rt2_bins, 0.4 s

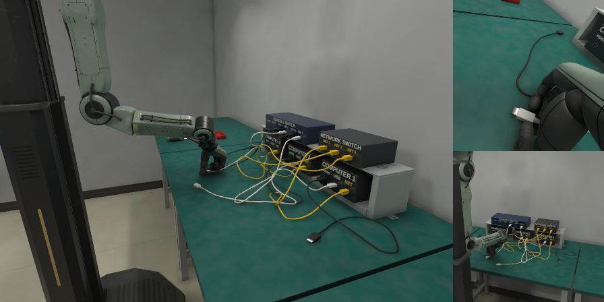R 429 58 797, -18 15 -97, 75 66 -4, 12, tips 22 34 129, 24 78 130, 8 52 89, -13 49 79. Base. Camera 207 -922 1211, 28 91 -30, 95 -30 -2

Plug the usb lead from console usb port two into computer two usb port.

0 128 127 128 128 127 128 237 128 131 126 128 125 126 128 128 127 128 128 127 128 128 128
